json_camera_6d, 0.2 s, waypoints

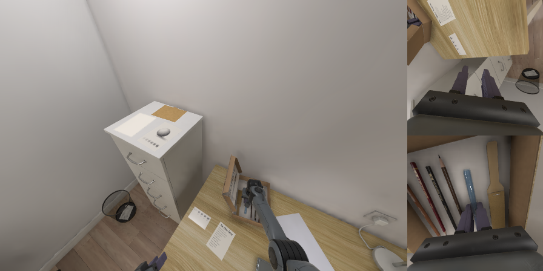R 292 446 919, 0 75 66, -95 -21 24, 13. L -191 543 595, 27 11 96, -82 55 17, 33. Base. Camera 1709, 0 -75 -66
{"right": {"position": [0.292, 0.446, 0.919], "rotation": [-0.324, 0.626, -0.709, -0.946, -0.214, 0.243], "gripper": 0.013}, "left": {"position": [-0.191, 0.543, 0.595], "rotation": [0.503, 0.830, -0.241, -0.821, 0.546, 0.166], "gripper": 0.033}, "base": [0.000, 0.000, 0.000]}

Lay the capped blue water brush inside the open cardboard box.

{"right": {"position": [0.292, 0.447, 0.919], "rotation": [-0.322, 0.628, -0.709, -0.947, -0.214, 0.241], "gripper": 0.026}, "left": {"position": [-0.192, 0.543, 0.595], "rotation": [0.503, 0.830, -0.241, -0.821, 0.546, 0.166], "gripper": 0.033}, "base": [0.000, 0.000, 0.000]}
